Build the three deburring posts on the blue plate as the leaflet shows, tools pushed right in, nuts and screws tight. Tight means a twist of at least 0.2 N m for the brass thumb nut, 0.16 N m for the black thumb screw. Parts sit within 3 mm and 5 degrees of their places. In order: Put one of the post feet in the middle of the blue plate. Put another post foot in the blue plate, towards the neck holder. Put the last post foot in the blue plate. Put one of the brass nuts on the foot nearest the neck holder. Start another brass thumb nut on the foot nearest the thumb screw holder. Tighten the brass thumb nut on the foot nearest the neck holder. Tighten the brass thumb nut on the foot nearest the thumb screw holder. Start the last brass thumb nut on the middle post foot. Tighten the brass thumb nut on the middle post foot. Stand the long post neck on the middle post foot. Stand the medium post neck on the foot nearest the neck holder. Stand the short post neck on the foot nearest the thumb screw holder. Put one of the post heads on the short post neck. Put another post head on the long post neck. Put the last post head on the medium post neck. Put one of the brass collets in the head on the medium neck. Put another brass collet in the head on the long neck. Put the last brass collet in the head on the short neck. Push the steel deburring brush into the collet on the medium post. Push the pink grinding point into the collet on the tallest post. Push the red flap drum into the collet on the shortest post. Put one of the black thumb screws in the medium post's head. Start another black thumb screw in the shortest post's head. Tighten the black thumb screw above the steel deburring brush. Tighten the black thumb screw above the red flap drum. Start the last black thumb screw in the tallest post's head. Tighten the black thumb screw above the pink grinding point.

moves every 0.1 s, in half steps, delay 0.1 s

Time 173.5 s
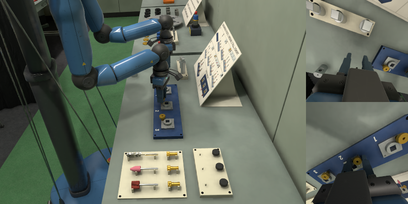C534 R499662497500600500535500594032e428607460 L508652564500600500512500401036e428604565

hold
hold
hold
R500500500500508500500
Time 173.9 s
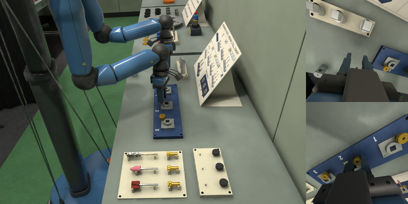C534 R499662497500600500535500594025e428607460 L508652564500600500512500401036e428604565

R500500500500548500500
R500500500500592500500
R500500498500612500500
R500500498500616500500
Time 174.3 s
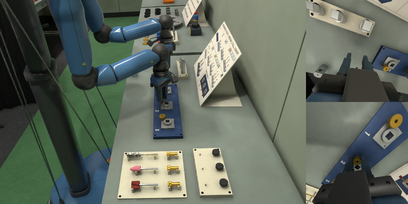C534 R499662497500600500581500559025e428607460 L508652564500600500512500401036e428604565

R500500498500614500500
R500500498500614500500
R500500500500616500500
R500500500500616500500
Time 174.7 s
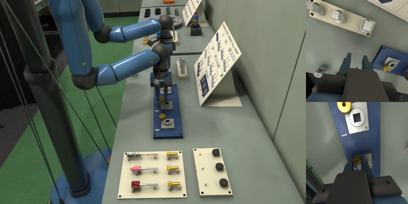C534 R499662497500600500597500476025e428607460 L508652564500600500512500401036e428604565

R500500498500614500500
R500500498500614500500
R500500498500616500500
R500500498500616500500
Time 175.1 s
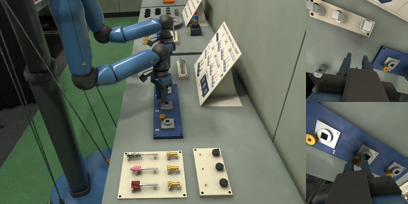C534 R499662497500600500533500406025e428607460 L508652564500600500512500401036e428604565

R500500498500614500500
R500500500500616500500
R500500500500616500500
R500500500500614500500
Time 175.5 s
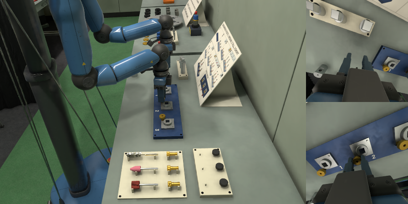C534 R499662497500600500458500409025e428607460 L508652564500600500512500401036e428604565

R500500500500614500500
R500500500500614500500
R500500500500616500500
R500500500500616500500
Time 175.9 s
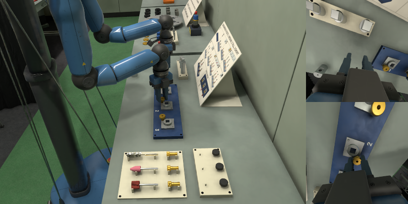C534 R499662497500600500403500474025e428607460 L508652564500600500512500401036e428604565

R500500500502614500500
R500500500502614500500
R500500500500616500500
R500500500500608500500
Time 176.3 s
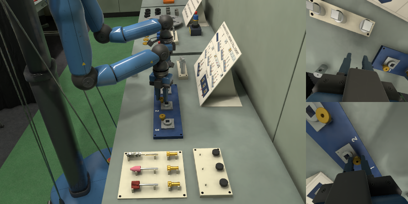C534 R499662497500600500418500557025e428607460 L508652564500600500512500401036e428604565

R500500500500566500500
R500500500500522500500
hold
hold
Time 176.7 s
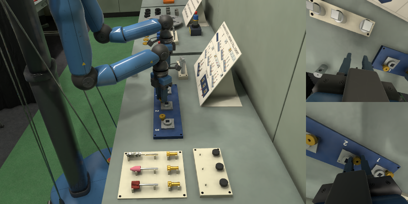C534 R499662497500600500439500579025e428607460 L508652564500600500512500401036e428604565

R500500500500500500510
R500500500500500500507
hold
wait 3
R500498500500474500500
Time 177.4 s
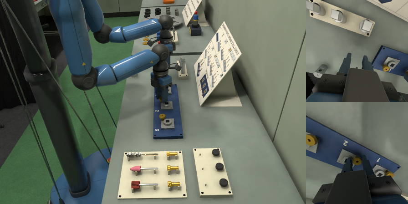C534 R499662497500600500438500579032e428607460 L508652564500600500512500401036e428604565

R500498500500428500500
R500500500500398500500
R500500500500388500500
R500500500500386500500
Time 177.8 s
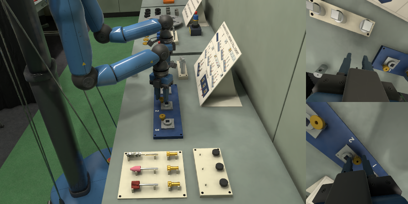C534 R499662497500600500406500533032e428607460 L508652564500600500512500401036e428604565

R500498500500386500500
R498498500500386500500
R498500500500386500500
R500500498500386500500
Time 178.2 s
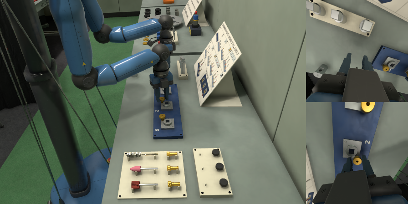C534 R499662497500600500414500449032e428607460 L508652564500600500512500401036e428604565

R500500498500386500500
R500500500500386500500
R500500500500386500500
R500500500500388500500
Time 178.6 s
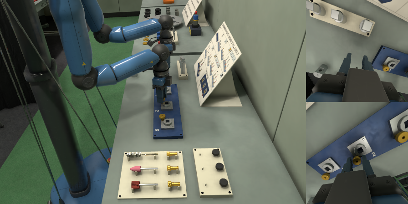C534 R499662497500600500484500401032e428607460 L508652564500600500512500401036e428604565

R500500500500386498500
R500498500500386498500
R498498500500386500500
R500500500498386500500
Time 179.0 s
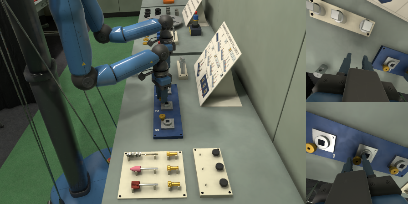C534 R499662497500600500565500424032e428607460 L508652564500600500512500401036e428604565

R500500500498386500500
R500500500500386500500
R500500500500386500500
R500500500500388500500
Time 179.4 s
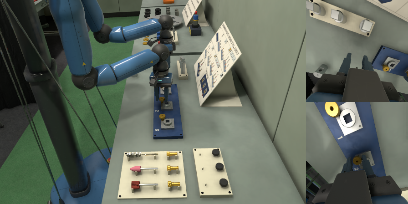C534 R499662497500600500600500500032e428607460 L508652564500600500512500401036e428604565

R500498500500388500500
R500498500500386500500
R500500500500386500500
R498500500500386500500
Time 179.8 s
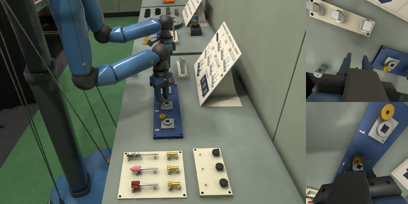C534 R499662497500600500565500576032e428607460 L508652564500600500512500401036e428604565

R498500500500386500500
R500500500500412500500
R500500500500458500500
hold
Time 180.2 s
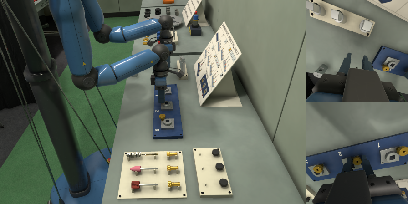C534 R499662497500600500499500600032e428607460 L508652564500600500512500401036e428604565

hold
R500498500500502500468
hold
hold
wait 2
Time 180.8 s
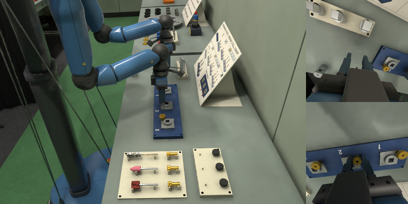C534 R499662497500600500498500600026e428607460 L508652564500600500512500401036e428604565

hold
R500500500500508500500
R500500500500548500500
R500500500500592500500
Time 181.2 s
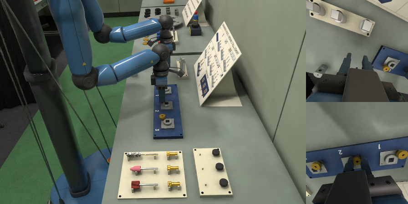C534 R499662497500600500505500600025e428607460 L508652564500600500512500401036e428604565

R500500500500610500500
R500500500500614500500
R500500500500616500500
R500500498500616500500
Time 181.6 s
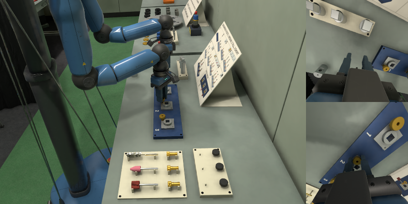C534 R499662497500600500577500563025e428607460 L508652564500600500512500401036e428604565

R500500498500614500500
R500500500500614500500
R500500500500616500500
R500500500500616500500
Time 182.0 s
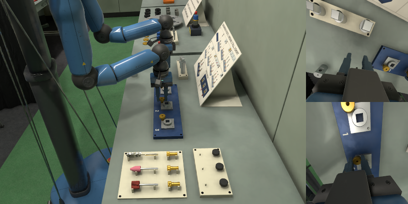C534 R499662497500600500598500481025e428607460 L508652564500600500512500401036e428604565

R500500500500614500500
R500500498500614500500
R500500498500614500500
R500500498500616500500
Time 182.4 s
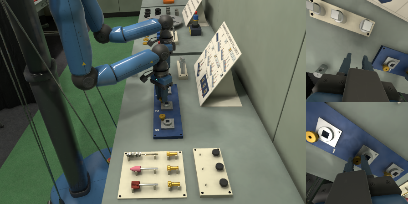C534 R499662497500600500549500413025e428607460 L508652564500600500512500401036e428604565

R500500500500616500500
R500500500500616500500
R500500500500616500500
R500500500500614500500
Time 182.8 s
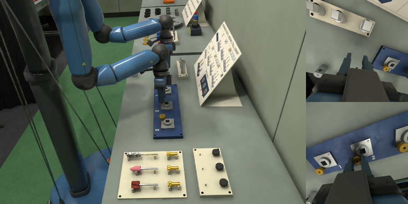C534 R499662497500600500463500407025e428607460 L508652564500600500512500401036e428604565

R500500500500614500500
R500500500500616500500
R500500500500616500500
R500500500502616500500
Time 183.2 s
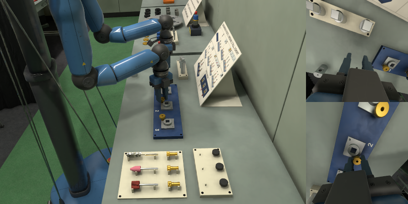C534 R499662497500600500405500468024e428607460 L508652564500600500512500401036e428604565

R500500500502616500500
R500500500500608500500
R500500500500568500500
R500500500500526500500
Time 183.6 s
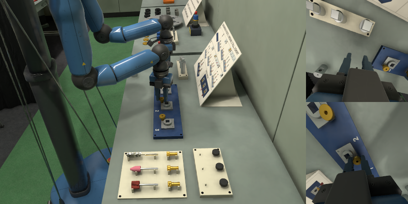C534 R499662497500600500411500545026e428607460 L508652564500600500512500401036e428604565

hold
hold
R500500500500500500511 L500500500500500500504
hold
hold
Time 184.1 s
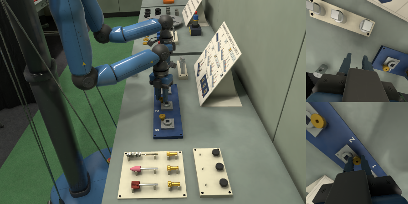C534 R499662497500600500413500550025e428607460 L508652564500600500512500401036e429604565

hold
hold
hold
R500496498 L502498500
R500488498 L512490501500502500500
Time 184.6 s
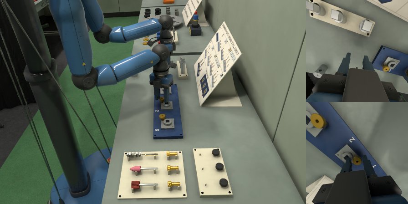C534 R499662497500600500413500550036e428607460 L508652564500600500512500401040e429604565

R500480498 L529480503500506500500
R505478487500490500500 L551466506500508502500
R513482474500476500500 L571454507500512500500
R523486457500460500500 L575452507500514500500
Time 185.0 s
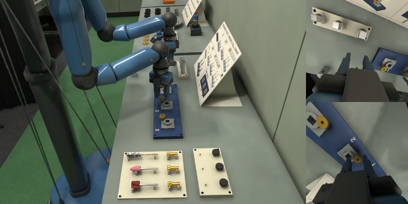C534 R500658495500600500411500545036e428607460 L517647565500600500507500400040e440599565

R531488444500446500500 L567460506500512500500
R533490438498440500500 L549478504500508500500
R532492434498438500500 L529496503
R534492433500436498500 L512506501500502498500
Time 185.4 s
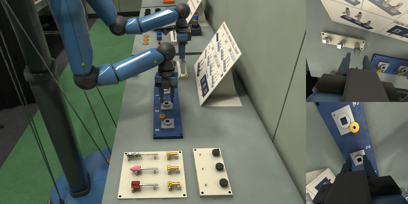C534 R506656482500600500400500506036e430607461 L530640566499600500499500400040e451594566

R534494433500436498500 L502508500
R534496431498436500500 L498506500
R534498431498436500500 L500504500
R534498431498434500500
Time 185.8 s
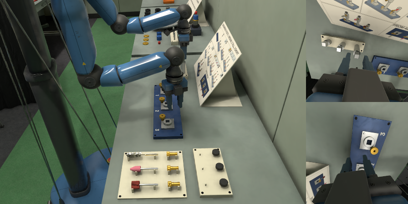C534 R514655467500600501409500458036e436607461 L530642566500600500499500400040e451594566

R536498433498436500500
R536498433500436498500
R534496433500436498500
R532494434498436500500
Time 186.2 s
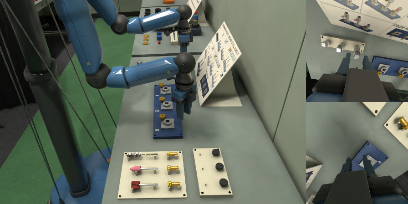C534 R522654452500600501440501420036e444606459 L530642566500600500499500400040e451594566

R532494434498436500500
R533494438500440500500
R529492444500446500500
R521494457498460498500
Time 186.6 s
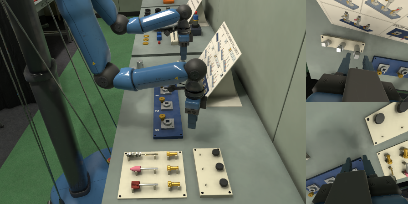C534 R529653438500600501482501402036e453604455 L530642566500600500499500400040e451594566

R513496472498474498500
R505496487
R502496496500496500500
hold
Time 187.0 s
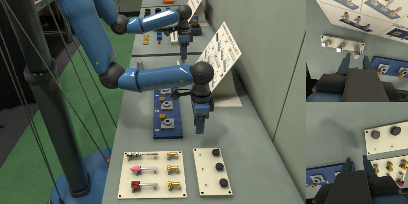C534 R531652433500600500499500400036e455603454 L530642566500600500499500400040e451594566

hold
L500510500
L498522500
L498526500
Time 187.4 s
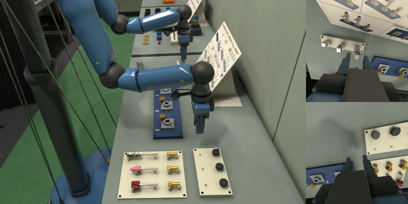C534 R531652433500600500499500400036e455603454 L530644566500600500499500400040e451594566

L498524500
L498514500
hold
hold
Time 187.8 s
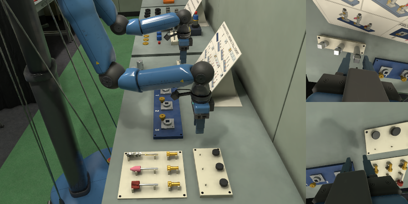C534 R531652433500600500499500400036e455603454 L530648566500600500499500400040e450594566

L500498500500500500460
hold
hold
hold
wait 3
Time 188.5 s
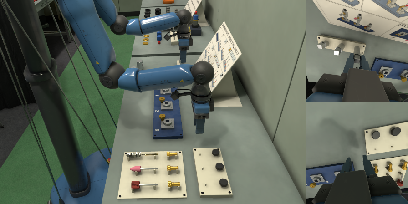C534 R531652433500600500499500400036e455603454 L530648566500600500499500400016e450594566

hold
L500498500
L500486500
L500470498
L497458492
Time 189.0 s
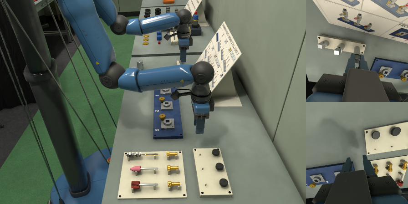C534 R531652433500600500499500400036e455604454 L530646566500600500499500400015e450594566

R498500500 L494452481
L484454454
L475462430
L471470413
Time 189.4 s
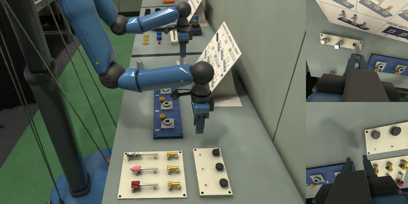C534 R531652433500600500499500400036e455604454 L528636559500600500499500400015e449595562

L471476407
L468484405
L466492403
L466496403
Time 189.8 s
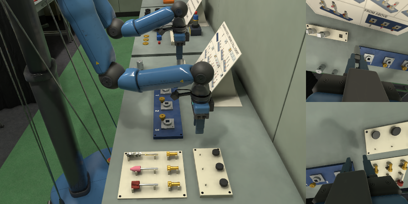C534 R531652433500600500499500400036e455604454 L521632539500600500499500400015e445596555

L468496403
L468498403
L468500403
L468504403
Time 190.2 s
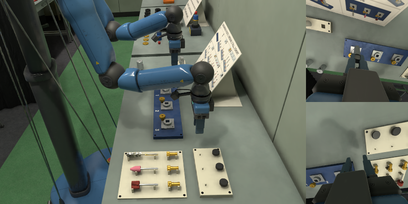C534 R531652433500600500499500400036e455604454 L514632517500600500499500400015e443596547

L468506405
L469510411
L474512421
L481516444
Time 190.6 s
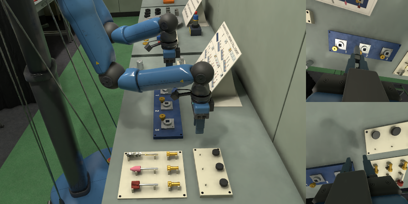C534 R531652433500600500499500400036e455604454 L507634497500600500499500400015e442594539

L488522469
L495518489
L500510498500500500500
L500506502
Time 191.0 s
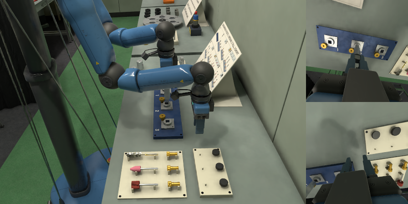C534 R531652433500600500499500400036e455604454 L505638491500600500499500400015e441594537

hold
L500500500
hold
hold
hold
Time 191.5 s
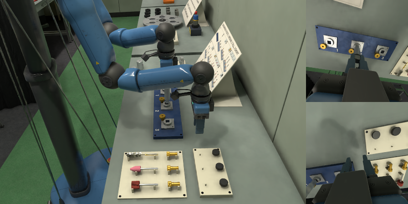C534 R531652433500600500499500400036e455604454 L505638491500600500499500400015e441594537

hold
L496500500
L494500499
L494502499
hold
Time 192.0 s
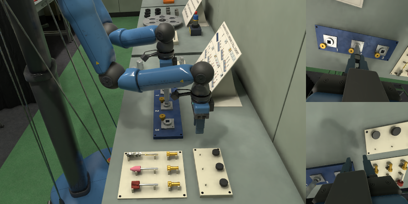C534 R531652433500600500499500400036e455604454 L504639490500600500499500400015e441594537

L500504500
L500504500
L500504500
L500504500
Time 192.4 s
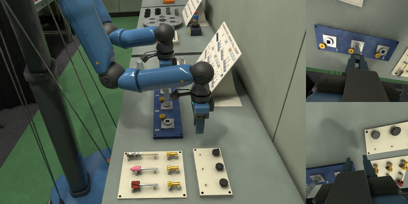C534 R531652433500600500499500400036e455604454 L504640490500600500499500400015e441594538

L500502500
hold
hold
L500508500
L500516500
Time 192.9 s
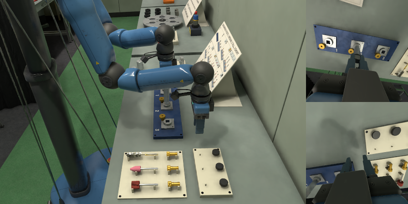C534 R531652433500600500499500400036e455604454 L504641490500600500499500400015e441594538

L498518500
L498516500
L500510500
hold
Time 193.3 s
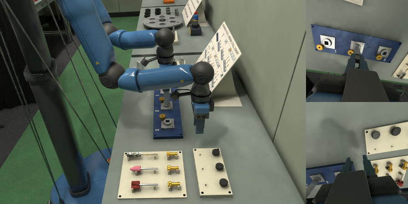C534 R531652433500600500499500400036e455604454 L504644490500600500499500400015e440595538

hold
hold
L500504500500500500525
hold
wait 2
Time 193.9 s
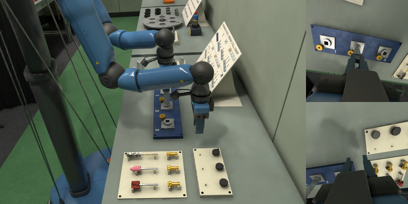C534 R531652433500600500499500400036e455604454 L504644490500600500499500400021e440595538

L500500500
hold
L500496500
L500484500
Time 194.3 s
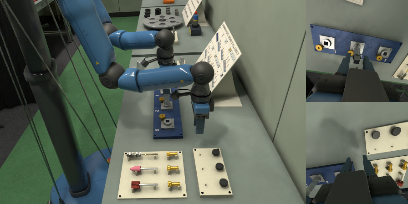C534 R531652433500600500499500400036e455604454 L504645490500600500499500400040e440595538

L500472502
L501472510
L507476523
L514484549
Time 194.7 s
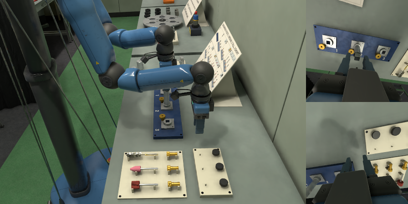C534 R531652433500600500499500400036e455604454 L504640492500600500499500400040e440595539

L521490574
L525494592
L526494602
L527494604
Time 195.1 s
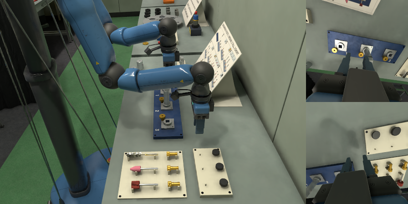C534 R531652433500600500499500400036e455604454 L509637509500600500499500400040e440597547

L528496601
L528498601
L529498603
L529500603
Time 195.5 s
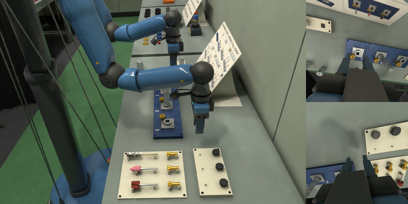C534 R531652433500600500499500400036e455604454 L516637532500600500499500400040e442598555

L529502603
L529504603
L528506601
L528512601
